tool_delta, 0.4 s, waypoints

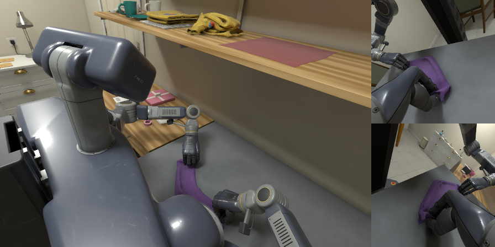R 144 680 400, -6 100 5, -81 -8 59, 1, tips 16 28 123, 21 43 123, 5 44 123, -13 47 122, -28 49 109. L 28 680 659, 0 100 -8, 5 8 100, 1, tips 16 -30 123, 21 -45 124, 5 -45 124, -13 -46 122, -28 -49 109. Base. Camera 1495, 2 57 82, 100 -4 0

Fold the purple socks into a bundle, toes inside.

R500500502497500500499t504540481i497482489m501492496r500501500l500500500 L501495491495500499499t504460481i496521488m501509494l500500500 B500500500
